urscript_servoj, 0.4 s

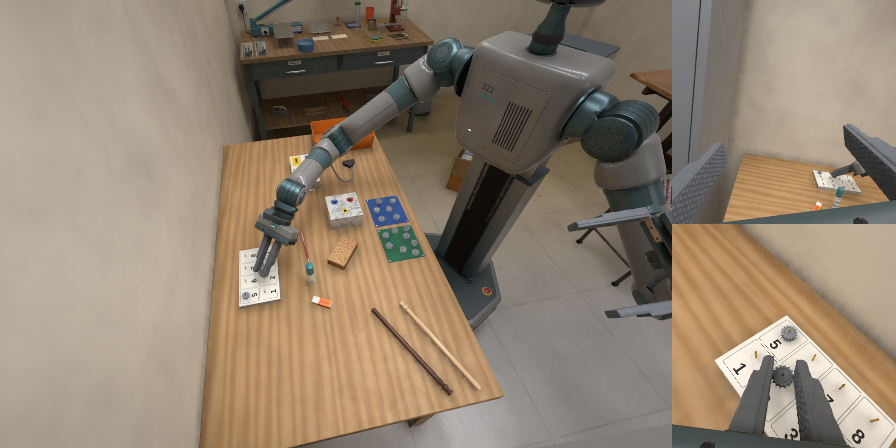R joints 46 29 -45 81 -144 58 19, 830 -205 69, 66 21 -72, 30 -95 0, 23. L joints -1 42 51 144 -90 69 18, 457 379 452, 86 -50 -7, -45 -82 34, 128. Torso joints 738. Base. Camera 932 338 864, -38 -53 -76, -80 61 -2
servoj([0.8007, 0.4992, -0.7884, 1.4196, -2.5126, 1.0101, 0.3243]) # right
rq_move(210) # right
servoj([-0.0179, 0.7252, 0.8968, 2.5109, -1.5780, 1.1972, 0.3221]) # left
rq_move(0) # left
set_torso([0.738])
set_base([0.000, 0.000, 0.0000])

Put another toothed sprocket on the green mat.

servoj([0.7800, 0.5337, -0.7840, 1.5088, -2.5066, 1.0460, 0.3433]) # right
rq_move(218) # right
servoj([-0.0181, 0.7253, 0.8978, 2.5115, -1.5774, 1.1975, 0.3225]) # left
set_base([0.000, 0.000, -0.0001])
